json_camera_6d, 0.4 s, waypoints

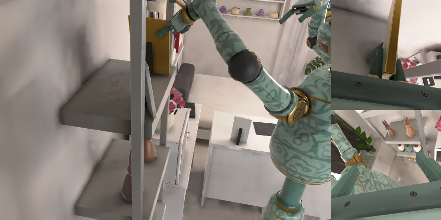R 546 -390 1295, -74 66 -11, -32 -20 92, 110. L -18 -299 1152, -73 29 62, 36 -61 71, 12. Camera 2177, 5 -85 -52
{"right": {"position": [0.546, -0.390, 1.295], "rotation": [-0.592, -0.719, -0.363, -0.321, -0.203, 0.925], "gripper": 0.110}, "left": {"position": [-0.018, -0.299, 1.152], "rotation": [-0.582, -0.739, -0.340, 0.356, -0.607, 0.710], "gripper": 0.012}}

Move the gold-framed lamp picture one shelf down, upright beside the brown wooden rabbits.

{"right": {"position": [0.546, -0.390, 1.295], "rotation": [-0.592, -0.719, -0.364, -0.322, -0.203, 0.925], "gripper": 0.110}, "left": {"position": [-0.020, -0.289, 1.157], "rotation": [-0.581, -0.739, -0.340, 0.356, -0.607, 0.710], "gripper": 0.022}}
